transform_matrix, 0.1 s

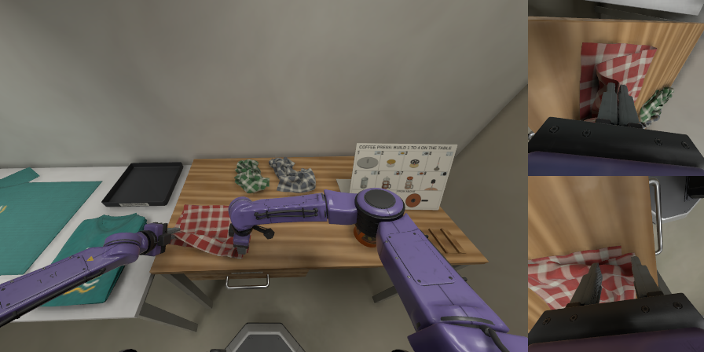R 415 78 903, 0 8 -100, -100 7 0, 47. L 453 339 919, 63 -18 -76, 76 -5 64, 6. Base. Head 0 45. Camera 132 1 1544, 71 0 -71, 0 -100 0
right matrix: -0.073 -0.997 0.002 0.415 -0.994 0.073 0.083 0.078 -0.083 0.004 -0.997 0.903; gripper: 0.047
left matrix: 0.159 0.763 0.627 0.453 0.982 -0.053 -0.184 0.339 -0.107 0.645 -0.757 0.919; gripper: 0.006
base: 0.000 0.000 0.000
head: 0.001 0.787

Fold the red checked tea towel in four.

right matrix: -0.073 -0.997 0.001 0.410 -0.994 0.073 0.081 0.071 -0.081 0.005 -0.997 0.928
left matrix: 0.159 0.763 0.627 0.453 0.981 -0.053 -0.184 0.339 -0.107 0.644 -0.757 0.919; gripper: 0.000
head: 0.003 0.786
